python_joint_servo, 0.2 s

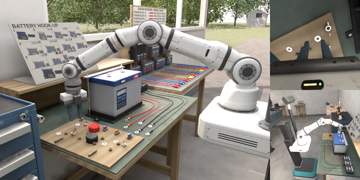R joints -26 64 57 0 58 46, 697 316 51, 0 0 -100, -34 -94 0, 31. Torso joints 467. Base. Camera -48 1008 487, 50 -82 -30, -85 -52 1
arm.servo_j([-0.459, 1.122, 1.003, 0.003, 1.019, 0.804])
arm.gripper.move(0.031)
torso.move(0.467)
base.move(0.000, 0.000, 0.000)

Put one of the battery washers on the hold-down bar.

arm.servo_j([-0.457, 1.120, 1.011, 0.003, 1.012, 0.803])
